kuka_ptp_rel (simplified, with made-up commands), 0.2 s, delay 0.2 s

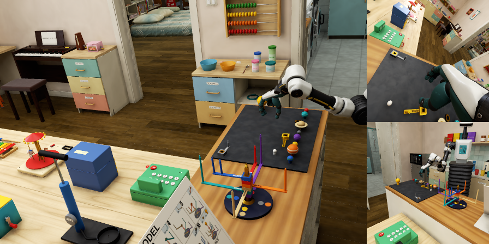R joints 25 10 98 -16 -96 39, 516 -365 173, 1 -1 -100, 68 -73 1, 50, tips 15 15 124, 24 80 126, 7 80 125, -10 40 66, -22 39 60. Torso joints 443. Base. Camera 868 972 894, 2 -89 -46, -99 4 -13

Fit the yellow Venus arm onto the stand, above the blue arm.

PTP_REL {A1 -0.13, A2 0.05, A3 0.25, A4 0.06, A5 -0.09, A6 0.02}
GRIP(50.2)
SET_base({forward -6.7, left -15.3, turn_left 0.98})
